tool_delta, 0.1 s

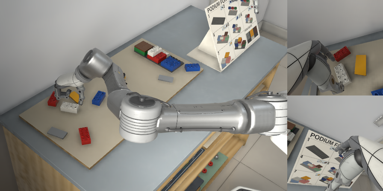R 490 680 1388, 0 100 0, -54 0 84, 104, tips 9 -10 133, 25 112 135, 7 113 135, -11 113 131. L -196 916 986, 1 100 1, 99 0 -16, 47, tips 12 -8 134, 16 -94 135, 7 -47 80, -11 -44 71. Base. Camera 979, 6 66 75, 100 -9 0

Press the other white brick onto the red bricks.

R500500500 L499499504501499499499t499500500i500500500m500500500r500500500 B500500500
